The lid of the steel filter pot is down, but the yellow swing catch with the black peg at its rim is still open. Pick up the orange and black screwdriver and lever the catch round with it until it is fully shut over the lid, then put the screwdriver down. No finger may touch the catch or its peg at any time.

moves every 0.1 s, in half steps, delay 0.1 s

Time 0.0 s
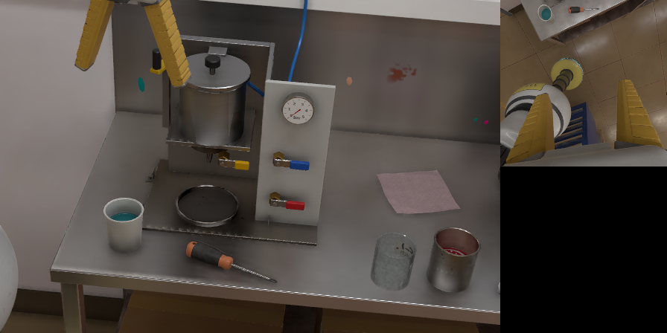C534 R470631495500600500596500471111e366540467

hold
R500504500
R500518500e500518500
R500534500e500536500
R500548500e500546500
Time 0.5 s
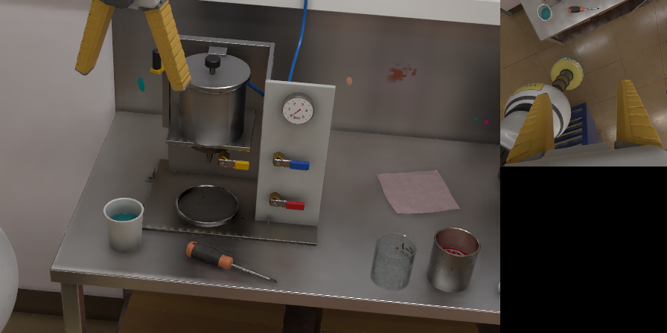C534 R470636495500600500596500471111e366544468

R500554500e504542501
R500548500e502542500
R500542500e500542500
R500540500e500542500
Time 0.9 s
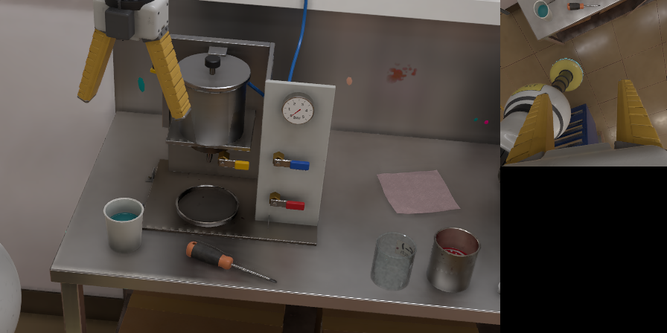C534 R470646495500600500596500471111e366553468

R500542500e500542500
R500532500e496542499
R500518500e494534499
hold
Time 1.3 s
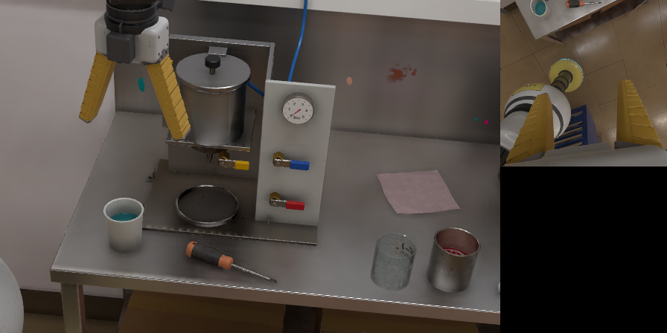C534 R470653495500600500596500471111e366561468

hold
R500502500
hold
R500502500500500500460
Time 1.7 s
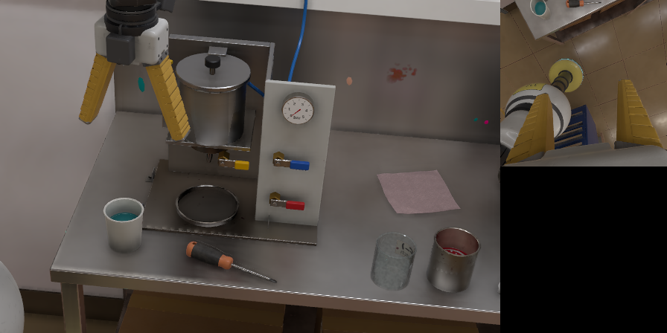C534 R470653495500600500596500471111e366562467

R502508509500504500460
R506518518500512500460
R511538535502522498500
R516556551504530499460
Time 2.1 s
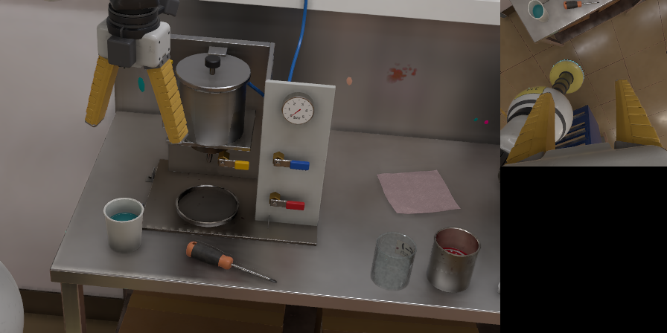C534 R471657499500600500593500463080e370561468

R517572561504536499480
R521576562502538498500
R521582564502538498500
R519582564505538497500
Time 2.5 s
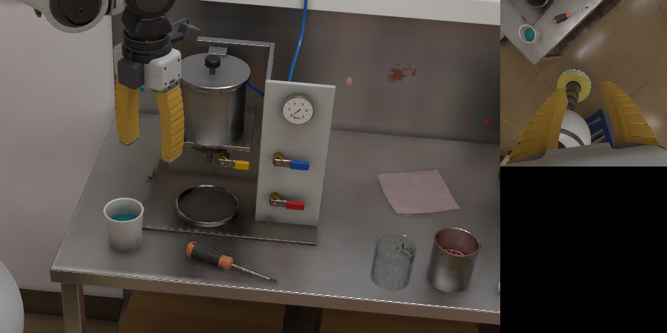C534 R475675514502600501577499436061e386559472

R518586565505540497500
R518586565505540497500
R518584565504538499500
R520584566504538499500
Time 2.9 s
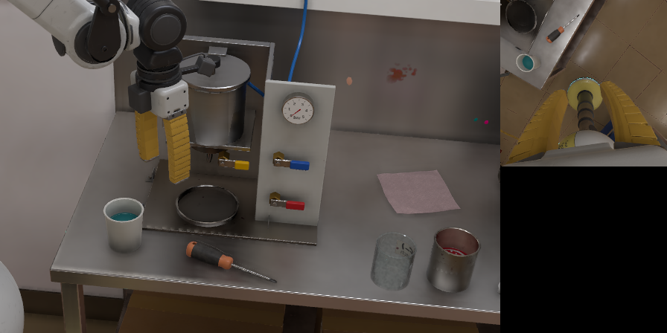C534 R479694528505600503556500417061e406561484

R520582566503538497500
R519582564503540497500
R516580565502540498500
R518578565502540498500
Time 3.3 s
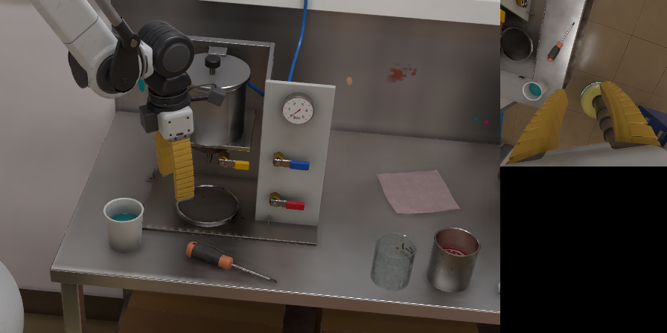C534 R483710540508600502533499406061e424569499

R519574564503538497500
R517572563501538496500
R516572565500540498500
R518572565500540498500
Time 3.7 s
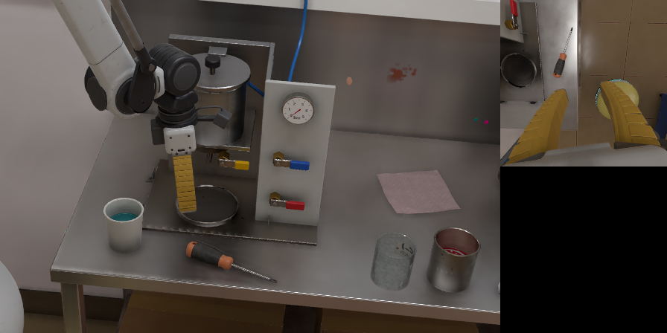C534 R487728555510599499500499400061e435582514

R519572564501538496500
R517574563501538496500
R517584561500538498500
R518592557500536498500
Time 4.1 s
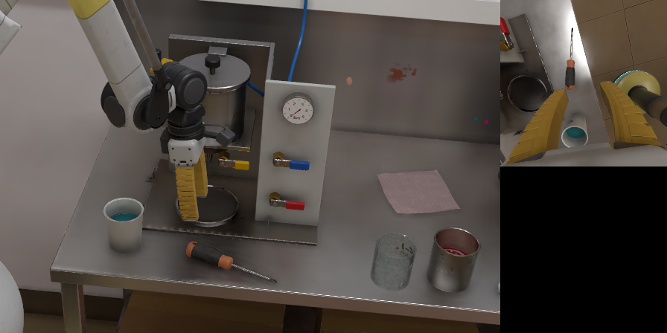C534 R491742567512599496476499403061e442598528

R519596545500530498500
R517598536500524498500
R514584521500514498500
R509558506
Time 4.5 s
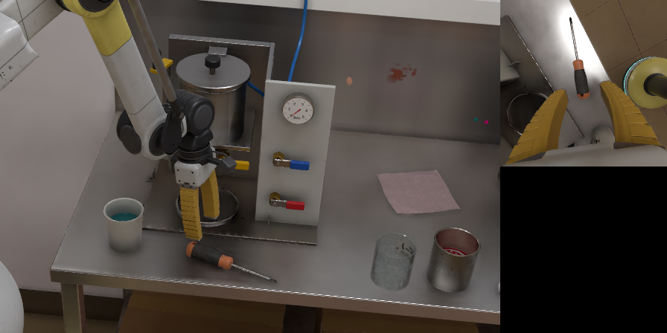C534 R494764575513599494459499409061e448617537

R504532499502502500500
hold
hold
hold
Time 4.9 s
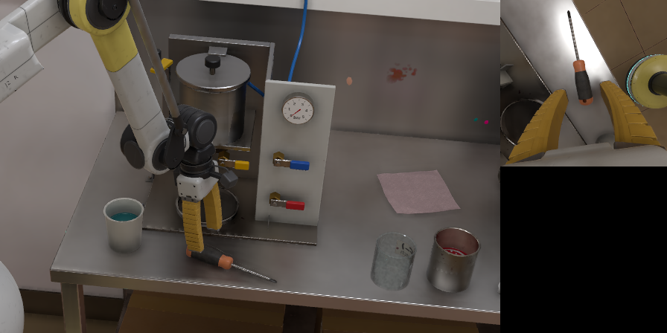C534 R495766575512599494458500409061e449621538

R502516498
R506536499
R511552498
R511556498500500500460
